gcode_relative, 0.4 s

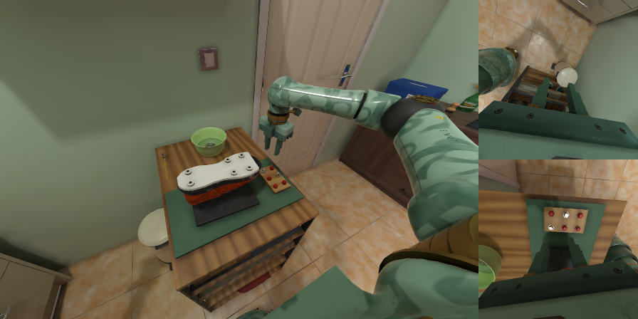R 519 -358 171, -1 0 -100, -96 -28 1, 36. L 475 413 262, 13 5 -99, 97 18 14, 34. Base. Head -26 43. Camera 151 -37 553, 66 -33 -68, -44 -90 0

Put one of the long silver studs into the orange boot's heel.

T1 G91 G1 X21.1 Y2.4 Z-77.9 A0.0 B0.0 C11.4 S36.1
